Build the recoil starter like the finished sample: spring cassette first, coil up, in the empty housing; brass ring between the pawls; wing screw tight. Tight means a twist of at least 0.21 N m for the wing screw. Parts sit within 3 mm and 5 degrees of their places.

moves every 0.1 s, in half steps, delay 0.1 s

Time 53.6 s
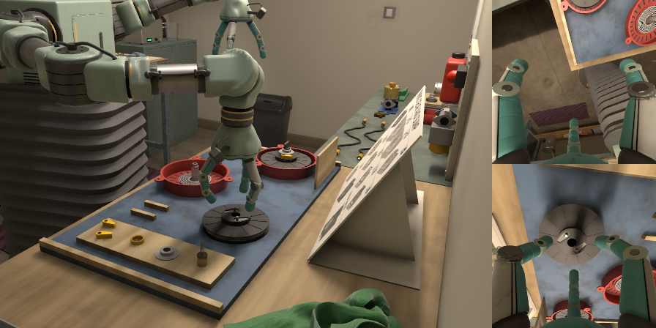C522 R499597438500600501436499577074t500455647i539522646m461522647e428538433 L494544560500600500481500402142t500582647i571459647m429459647e472497626

hold
hold
hold
hold
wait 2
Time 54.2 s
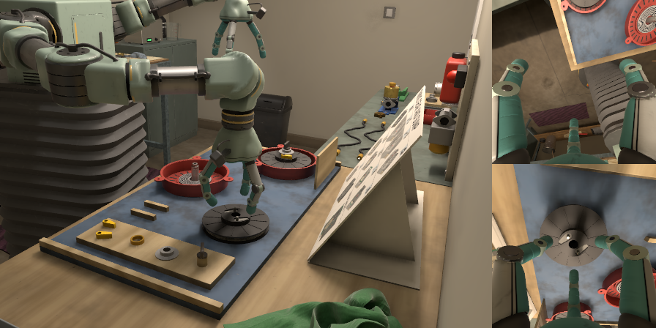C522 R499598438500600500436500577074t500455647i539522646m461522647e428539433 L494544560500600500481500402142t500582647i571459647m429459647e472497626

hold
R497496503
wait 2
R497506503
R499516502500502500500
R497530500
R497534500
R497532500
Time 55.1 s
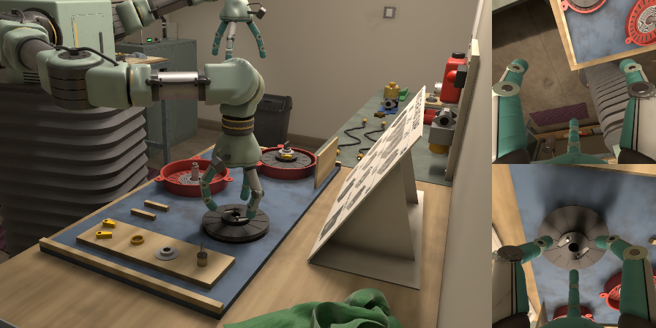C522 R499602437500600500437500578074t500455647i539522646m461522647e428541434 L494544560500600500481500402142t500582647i571459647m429459647e472497626

R497524503
R499514502
R497508503
hold
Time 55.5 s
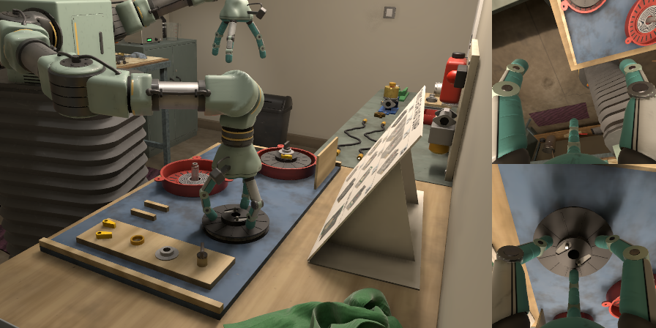C522 R499606437500600501437500578074t500455647i539522646m461522647e428543434 L494544560500600500481500402142t500582647i571459647m429459647e472497626

R497502503
Rt500504500i496498501m504498500
Rt500511500i490495501m509495500
Rt500513497i484491497m516491496
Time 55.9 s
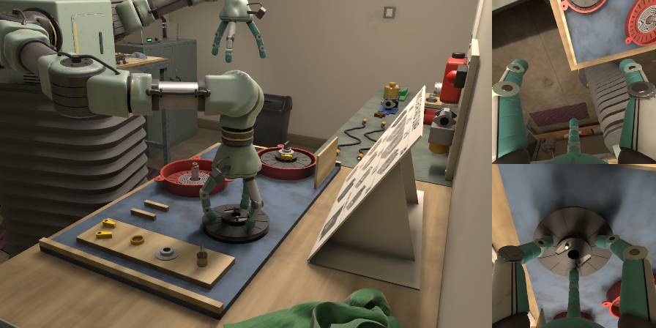C522 R499606437500600501437500578071t500457647i539522646m463522647e428543434 L494544560500600500481500402142t500582647i571459647m429459647e472497626

Rt500526491i467481487m531482487
R497502503498500499500t500533485i461478477m538478477
Rt500529488i467481482m534478481
Rt500527490i470482485m532479483
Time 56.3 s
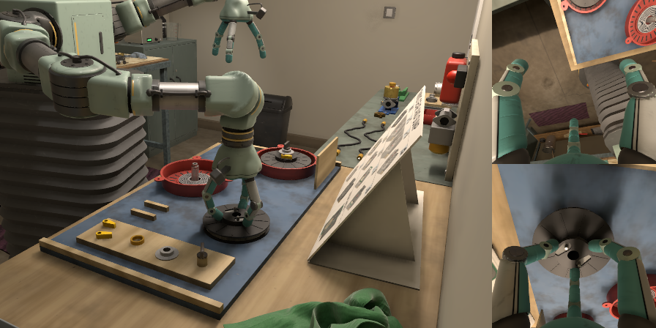C522 R499606437500600500437500578052t500465645i528517645m471518645e428543434 L494544560500600500481500402142t500582647i571459647m429459647e472497626

Rt500526490i472483486m530480484
Rt500525491i473484487m528480485
Rt500524491i474485488m527480486
Rt500523492i475485489m526480487
R499492502i476485489
R497484503
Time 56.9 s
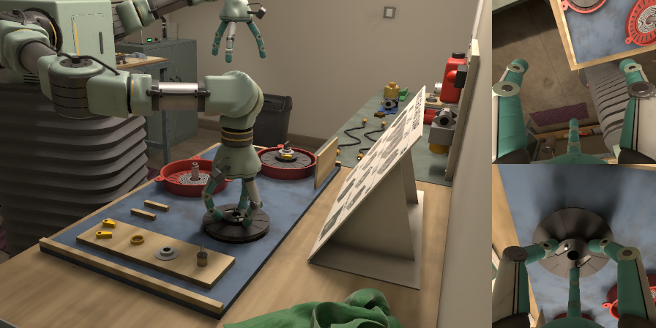C522 R499606437500600500437500578052t500465645i528517645m471518645e428543434 L494544560500600500481500402142t500582647i571459647m429459647e472497626

R496468505500502500500
R491452513500504500500
R478432537500512500500i477485490m525481488
R465418568500520500500
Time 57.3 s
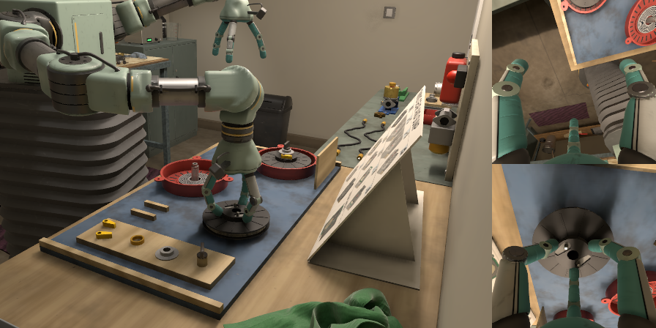C522 R499603438500600500438500578052t500465646i528517645m470517645e427541433 L494544560500600500481500402142t500582647i571459647m429459647e472497626

R447420600500530500500e488482487
R437432620500538500500
R428454634500544500500t500522492i478486490
R429470640500546500500t500522493m524481488
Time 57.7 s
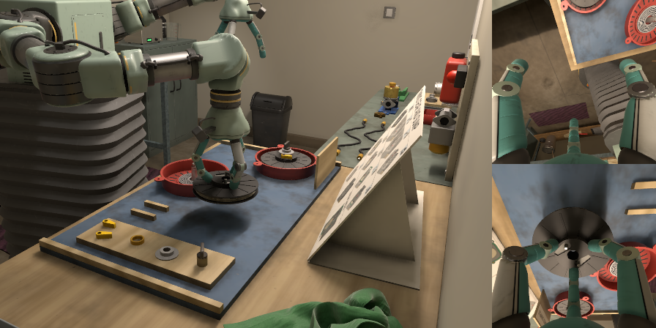C522 R490589455501600500454501589053t500465646i528517645m470517645e423538430 L494544560500600500481500402142t500582647i571459647m429459647e472497626

R427484641502546501500
R430494638502546501500t500522492
R439504619502544501500i480486491m524482488
R451510593502538501500
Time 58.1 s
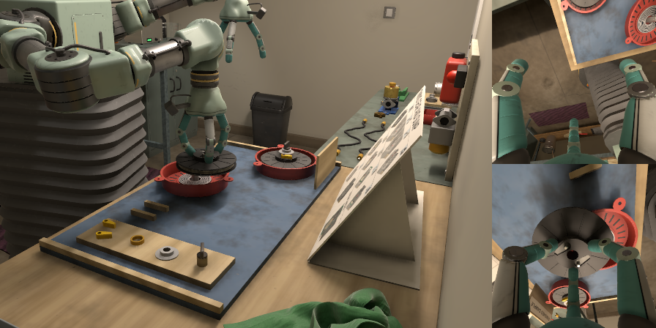C522 R479587475501600500476501597053t500464646i528516645m470516645e425541432 L494544560500600500481500402142t500582647i571459647m429459647e472497626

R467516559502528501500e518524521
R481518534502516501500m523482489e511512512
hold
R496504505i481486492
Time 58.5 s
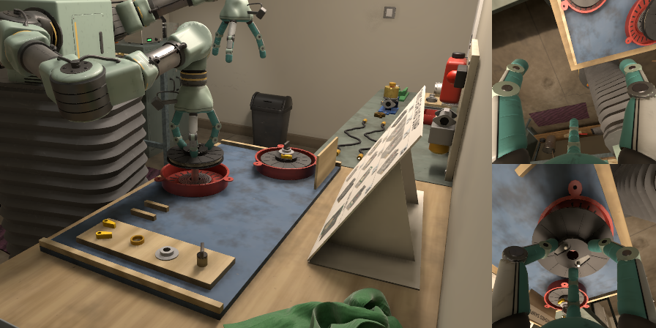C522 R472590488500600500495500600053t500464646i528516645m470516645e429545435 L494544560500600500481500402142t500582647i571459647m429459647e472497626

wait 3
Rt499521493i482487492
hold
R497496500
hold
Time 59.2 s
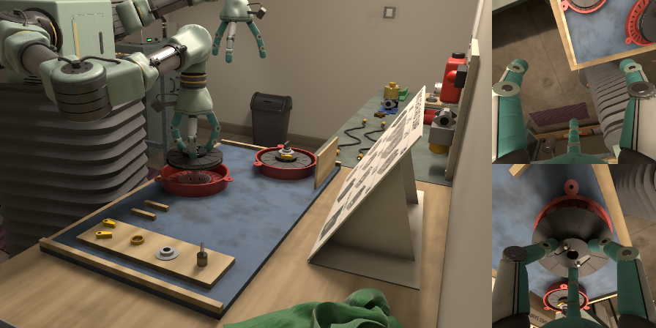C522 R472590488500600500495500600053t500464646i529516645m470516645e428545435 L494544560500600500481500402142t500582647i571459647m429459647e472497626

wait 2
R499504502498498499500i483487493
R499510502498494499500
R497512503
R497508503t499522492
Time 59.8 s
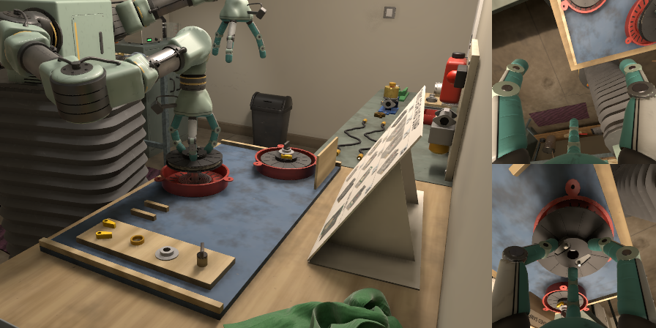C522 R472592488500600500493500600053t500464646i530515646m470515645e428546435 L494544560500600500481500402142t500582647i571459647m429459647e472497626

R497504503t499521493
Rm522483489
R499498502t499520493i483488493
Rt499520493m521484490
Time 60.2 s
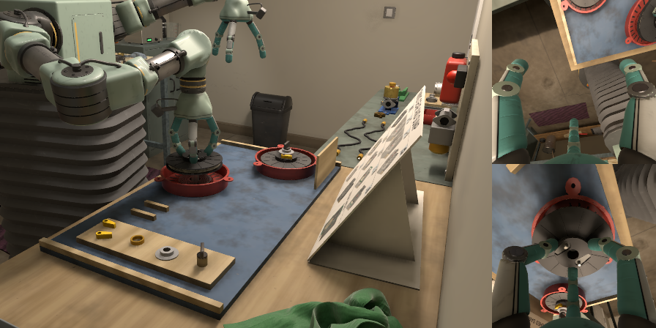C522 R472593488500600500493500600053t500464646i530515646m470515645e428547435 L494544560500600500481500402142t500582647i571459647m429459647e472497626

hold
Rt499521493m522484490
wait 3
R499496502500504500500
R500498503500506500500
R499498504500506500500
R497498503500504500500
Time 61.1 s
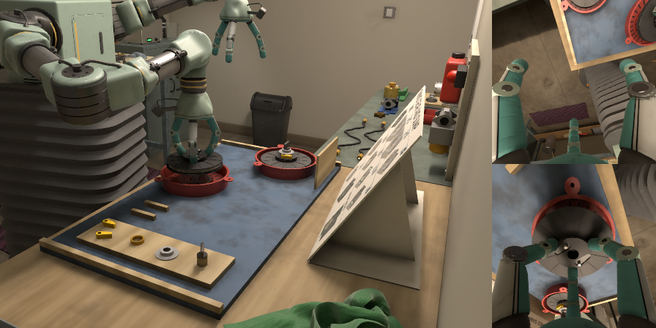C522 R473593489500600500495500600053t500464646i530515646m470515645e428547436 L494544560500600500481500402142t500582647i571459647m429459647e472497626

R496498502
R497500500i484489494
R499502502
R499502502
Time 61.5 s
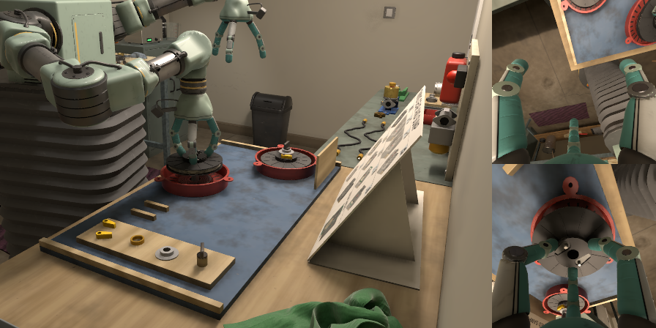C522 R472594489500600500496500600053t500464646i530515646m470515645e428547435 L494544560500600500481500402142t500582647i571459647m429459647e472497626

R499504502t499520494m521484490
hold
R499502502
hold
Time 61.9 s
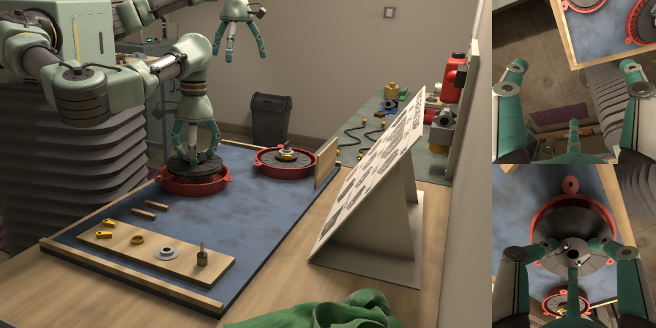C522 R472595489500600500496500600053t500464646i530515646m470515645e428548436 L494544560500600500481500402142t500582647i571459647m429459647e472497626

Rt499519494i485489494
hold
Rt499519494i486490494m520485491
Rt499519494
R496504502t499520494
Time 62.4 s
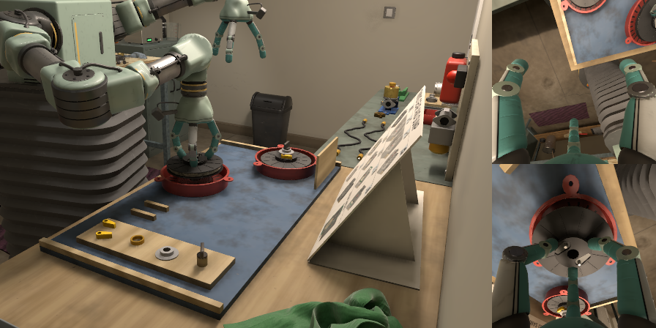C522 R473595489500600500496500600053t500464646i531515646m471515645e428548436 L494544560500600500481500402142t500582647i571459647m429459647e472497626

R496512502t499521493i485490494
R497522500
R497526500t499520493
R497526500
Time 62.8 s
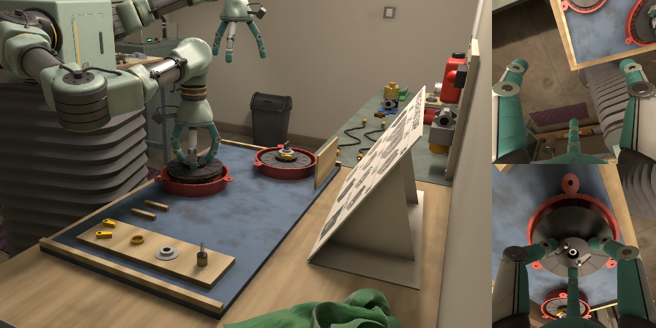C522 R472598489500600500496500600053t500464646i531515646m471515645e428550436 L494544560500600500481500402142t500582647i571459647m429459647e472497626

R499520502
R499516502t499519494m519485491
R499518502t499515496i488492496m516487494
Rt500505499i495497499m505495499
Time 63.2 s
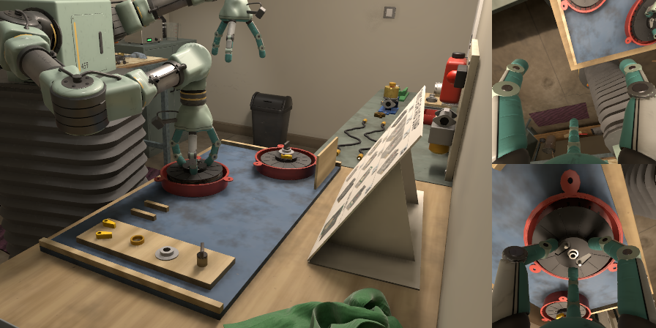C522 R472600489501600500496500600053t500464646i531515646m471515645e427552436 L493544560500600500481500402142t500582647i571459647m429459647e472497626

R497518500t500499500i500501500m499500500
Rt500498500i502501500m498501500
R496498502500500500500t500498500i503502501m497502500
Rt500497500i504502501m497502500
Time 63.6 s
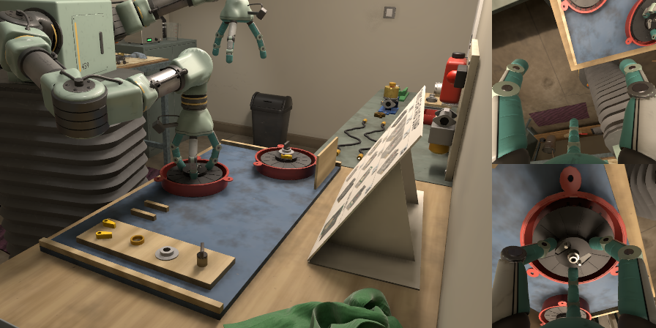C522 R473603489500600500496500600057t500461646i533516646m469516646e427553436 L494544560500600500481500402142t500582647i571459647m429459647e472497626

Rt500495500i506505501m495504501
Rt500497500i506506501
Ri506507501m497503501
Rm497503501
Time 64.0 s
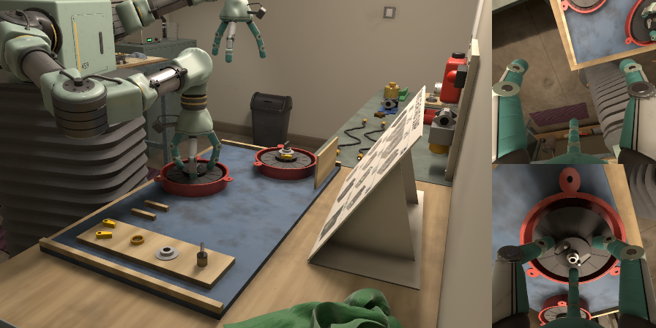C522 R472603489500600500496500600067t500457646i537520646m465519646e427553436 L494544560500600500481500402142t500582647i571459647m429459647e472497626

R499498502i504505500m497503500
R499492502m496503500
R499484502i502502500
R499472502i500500501
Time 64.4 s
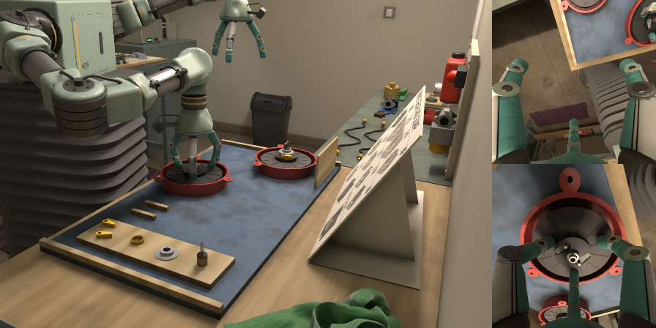C522 R472602489500600500496500600073t500457646i540525646m462522646e427552436 L494544560500600500481500402142t500582647i571459647m429459647e472497626

R499462502i498498500m501500500
R497462500i497497500m501499500
R497468500
R497478500
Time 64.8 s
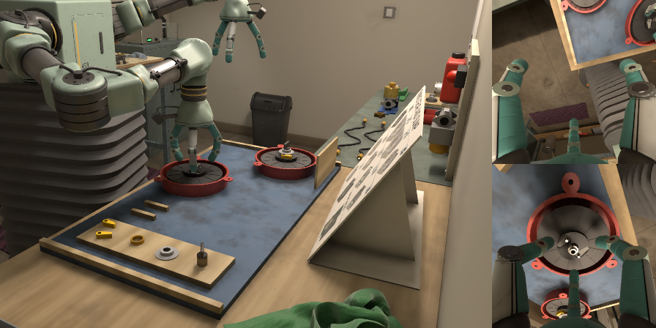C522 R472596489500600500496500600071t500457646i538522647m462522646e428549436 L494544560500600500481500402142t500582647i571459647m429459647e472497626

R499486502
R499492502
hold
hold
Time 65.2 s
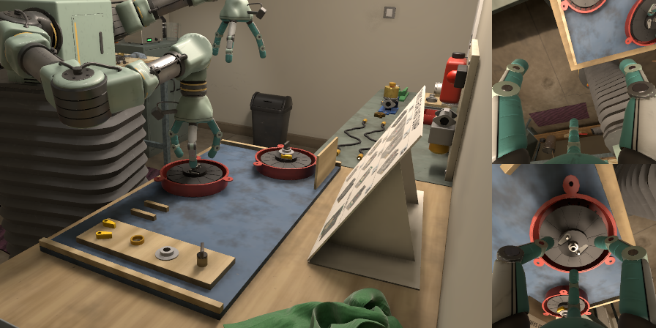C522 R472595489500600500496500600071t500457646i538522647m462522646e428548435 L494544560500600500481500402142t500582647i571459647m429459647e472497626

hold
R489490485500506500500t500508500i493496500m507496500
R479486466500514500500t500511500i490494500m510494500
R464484434500528500500t500511500i490494500m510494500
R453486411500540500500t500511500i489494500m510494500
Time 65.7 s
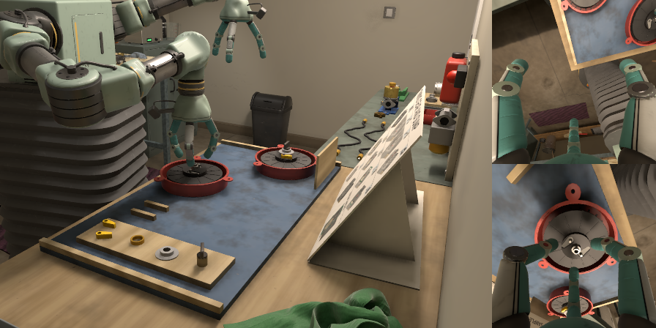C522 R471594485500600500501500600054t500466646i531518647m469518646e426547434 L494544560500600500481500402142t500582647i571459647m429459647e472497626

R445490393500548500500t500511500i489494500m510494500
R440494386500552500500t500511500i490494500m510494500
R440498386500554500500t500504499i494496498m506497498
R439500388500554500500t500514494i482489490m518490491
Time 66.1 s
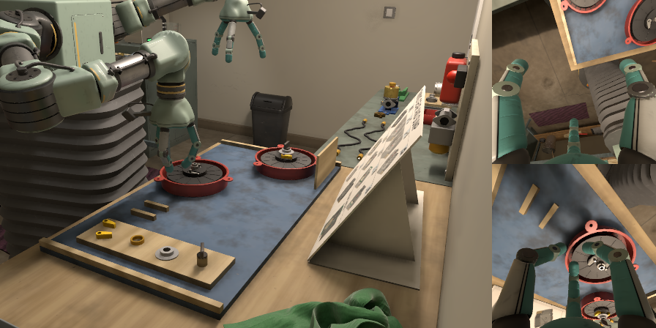C522 R460593464500600500533500594026t500480646i518511647m481511646e407546421 L494544560500600500481500402142t500582647i571459647m429459647e472497626

R441502388500554500500t500502499i496497498m504498498
R441504388500554500500t500510496i487493494m512493494
R441510388499554502500t500495504i507504505m494504505
R442514391497554500500t500502500i497498500m503498500
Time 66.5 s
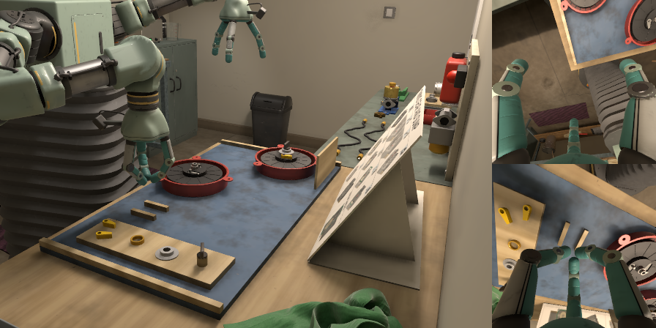C522 R452593447500600501558499581004t500488643i507504641m492505641e392545415 L494544560500600500481500402142t500582647i571459647m429459647e472497626

R446520400497550500500t500494504i509505505m492504505
R455524415498544499500t500496502
R466526441500532500500
R479524466500520500500
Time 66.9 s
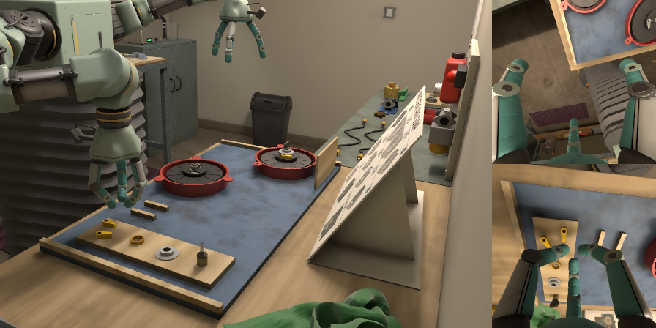C522 R443597430500600500579500561019t500482647i515508646m485508646e376542412 L494544560500600500481500402142t500582647i571459647m429459647e472497626

R491516486i501501500m499501500
hold
R499500502
hold
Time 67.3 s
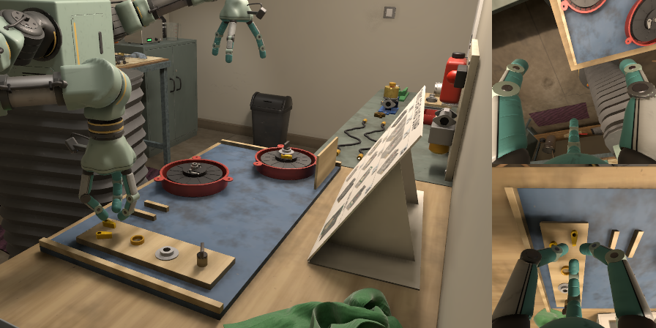C522 R441601427500600500583500556022t500481647i516509647m483509646e372542411 L494544560500600500481500402142t500582647i571459647m429459647e472497626

hold
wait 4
R499508502500502500500
R499520502500504500500
R497526500
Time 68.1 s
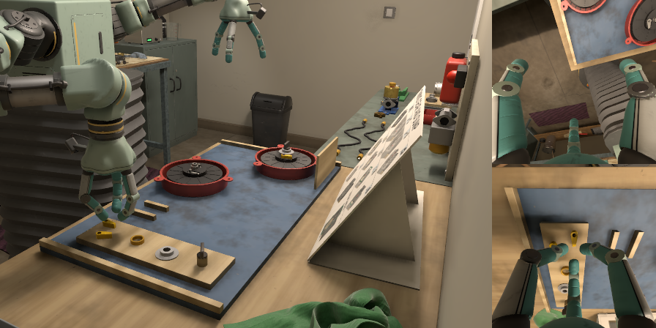C522 R441601427500600500583500556022t500481647i516510647m483509646e372542411 L494544560500600500481500402142t500582647i571459647m429459647e472497626

R499524502
R497516503
R497512503
hold
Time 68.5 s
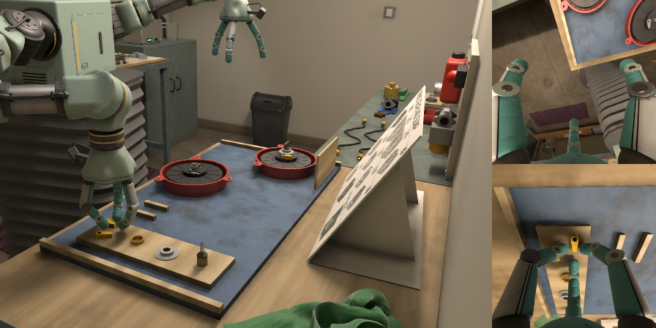C522 R441606426500600500584500555022t500481647i516510647m483509646e372544412 L494544560500600500481500402142t500582647i571459647m429459647e472497626

hold
hold
Rt500506500i496497500m504498500
hold
Rt500506500i496497500m504498500
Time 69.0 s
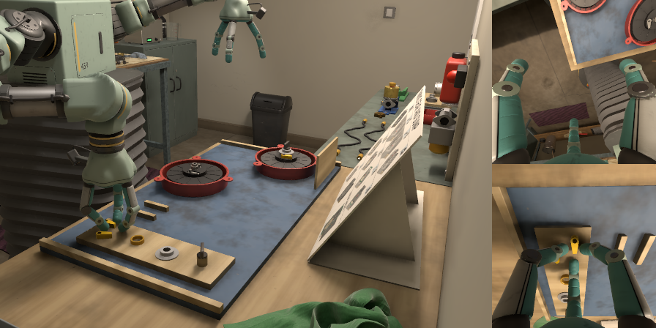C522 R441606426500600500584500555020t500482647i516509647m484509647e372544412 L494544560500600500481500402142t500582647i571459647m429459647e472497626

Rt500506500i495498500m504498500
Rt500506500i495498500m504498500
Rt500501500i499500500m504497500
Rm505497500
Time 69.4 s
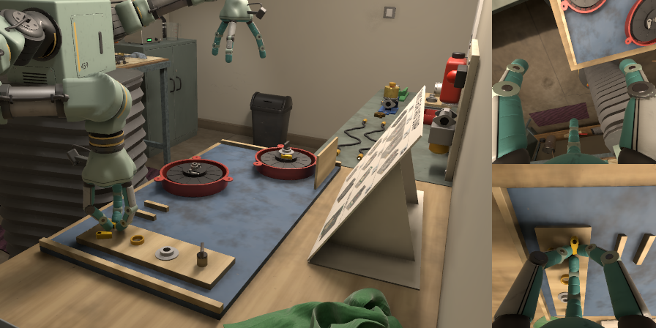C522 R441606426500600500584500555008t500489648i511507648m489506647e372544412 L494544560500600500481500402142t500582647i571459647m429459647e472497626

Rt500499499m505497500
Rm505497500
Rt500504498i496497498m503499498
Rt500506497i494496497m503499497
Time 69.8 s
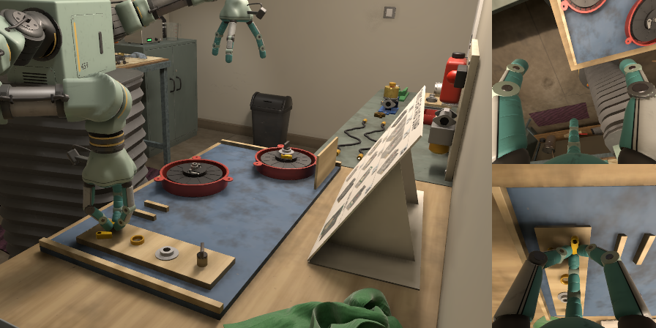C522 R441606426500600500584500555006t500488647i512507647m494503647e372544412 L494544560500600500481500402142t500582647i571459647m429459647e472497626

Rt500506498m501499498
Rt500504499
Rm502498499
hold
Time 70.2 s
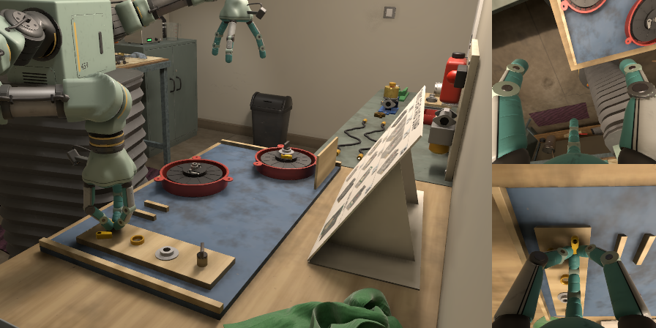C522 R441606426500600500584500555004t500490647i510507647m494503646e372544412 L494544560500600500481500402142t500582647i571459647m429459647e472497626

hold
R500490503
R500482503
R503466508
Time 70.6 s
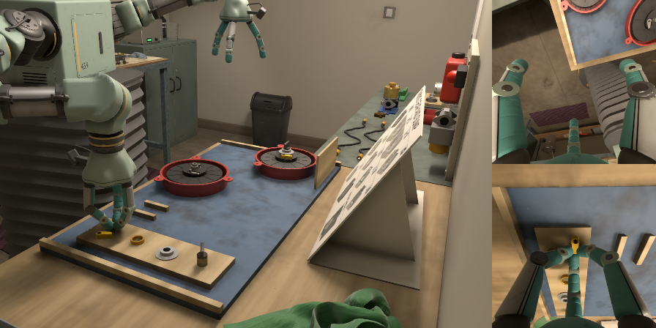C522 R441606426500600500584500555004t500490647i510507647m494503646e372544412 L494544560500600500481500402142t500582647i571459647m429459647e472497626

R508452521
R529438552498496499500
R551434584500492500500
R572442616500488500500
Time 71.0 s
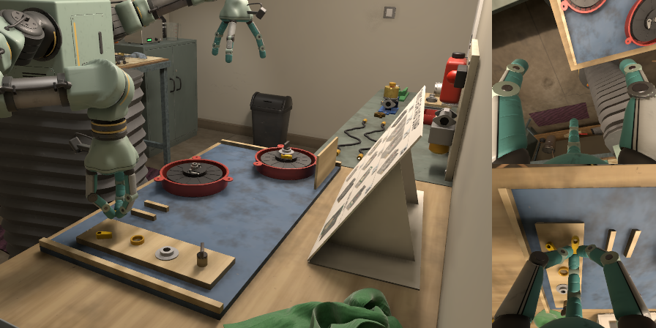C522 R444598431500600500583500556003t500490647i510507647m494503646e379544412 L494544560500600500481500402142t500582647i571459647m429459647e472497626

R580454631500488500500
R585470640500486500500
R585478643500486500500e646510555
R586490642500486500500e646500567
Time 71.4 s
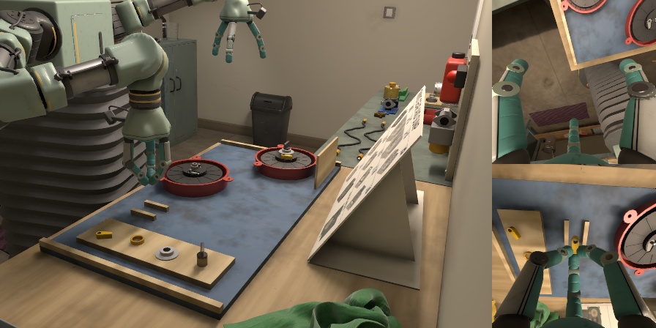C522 R458591453500600500579500562003t500490647i510507647m494503646e402547419 L494544560500600500481500402142t500582647i571459647m429459647e472497626

R582496638500486500500
R571506620500486500500
R556512597500488500500
R537516561501492498500t500504498i496495498m501499499
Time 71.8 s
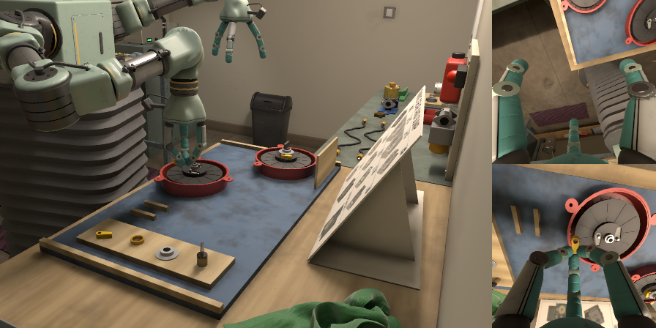C522 R471591474499600500574501568003t500490647i510507647m494503646e419547428 L494544560500600500481500402142t500582647i571459647m429459647e472497626

R519518536
R505512515501498498500
R500506506
hold
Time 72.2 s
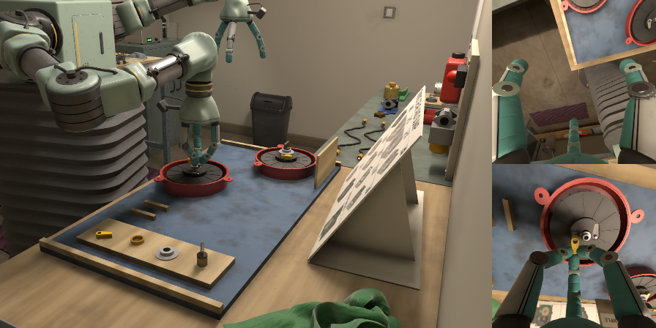C522 R476594482500600500571500570004t500490647i510507647m494503646e426550434 L494544560500600500481500402142t500582647i571459647m429459647e472497626

hold
hold
R497504500498496499500
R497510500498492499500
R496514502
